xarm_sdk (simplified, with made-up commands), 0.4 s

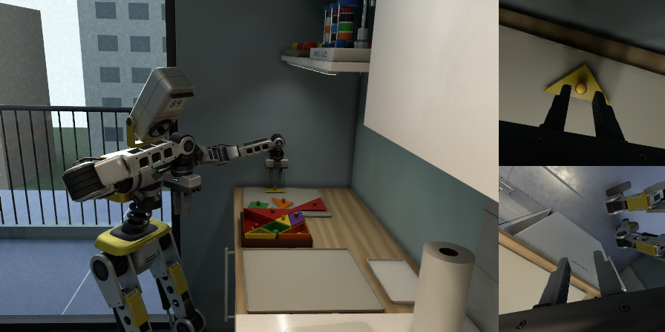R 321 -160 222, -1 0 -100, -99 13 1, 31. L 203 710 67, -7 11 -99, 83 56 0, 29. Base. Camera 1060 -1064 697, -48 84 -27, 87 50 2
right.set_servo_cartesian([320.5, -160.4, 222.2, 179.6, -0.1, -97.7])
right.set_gripper_position(241)
left.set_servo_cartesian([202.6, 709.9, 66.5, 179.9, -7.3, 124.3])
left.set_gripper_position(226)
base.move(0.0, 0.0, 0.0)

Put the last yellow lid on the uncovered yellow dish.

right.set_servo_cartesian([320.6, -160.4, 222.1, 179.6, -0.1, -97.7])
left.set_servo_cartesian([201.4, 710.0, 38.9, 179.9, -7.3, 124.4])
